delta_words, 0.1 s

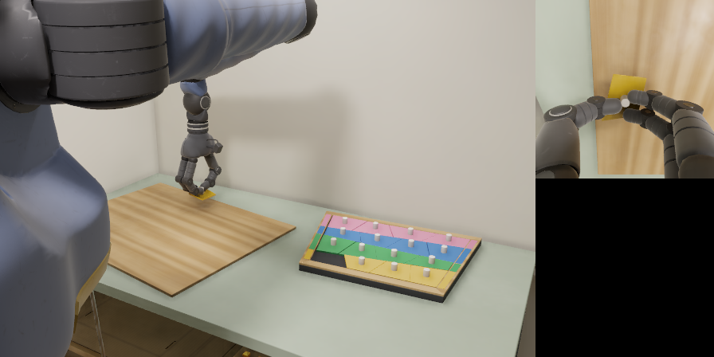R -199 544 1439, -1 100 -3, -64 -3 -77, 4, tips 0 -15 159, 15 13 161, -15 8 159. Base. Camera 600, 0 33 94, 100 0 0

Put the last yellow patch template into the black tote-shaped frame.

R right 45 near 45 cw 20 close 4t500503498i500496497m500500500 B500500500
